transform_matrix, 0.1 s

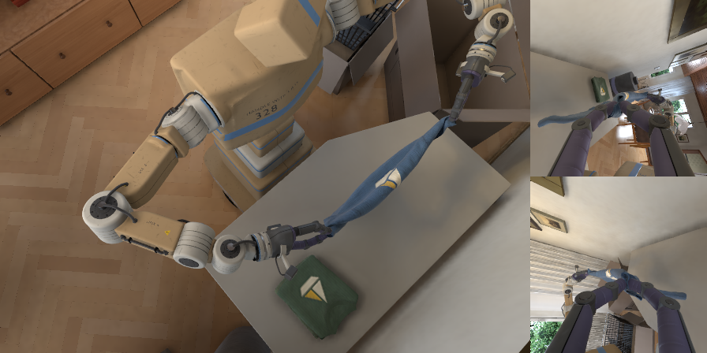R 469 -192 1130, 41 86 -30, 18 -40 -90, 0, tips 0 4 144, 0 20 145. L 469 244 1132, 41 -86 -30, -19 -41 89, 0, tips 0 9 147, 0 -7 148. Base. Camera 464 -358 1941, -22 17 -96, 65 76 -2
right matrix: 0.893 0.183 0.412 0.469 -0.314 -0.404 0.859 -0.192 0.324 -0.896 -0.303 1.130; gripper: 0.000; thumb: 0.000 0.004 0.144; index: 0.000 0.020 0.145
left matrix: 0.892 -0.190 0.409 0.469 0.308 -0.406 -0.860 0.244 0.330 0.894 -0.304 1.132; gripper: 0.000; thumb: 0.000 0.009 0.147; index: 0.000 -0.007 0.148
base: 0.000 0.000 0.000

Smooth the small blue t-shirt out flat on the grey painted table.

right matrix: 0.892 0.183 0.412 0.470 -0.315 -0.402 0.860 -0.192 0.323 -0.897 -0.301 1.130; thumb: 0.000 0.020 0.133; index: 0.000 -0.009 0.132
left matrix: 0.892 -0.190 0.409 0.469 0.308 -0.407 -0.860 0.244 0.330 0.893 -0.305 1.132; thumb: 0.000 -0.017 0.132; index: 0.000 0.030 0.124
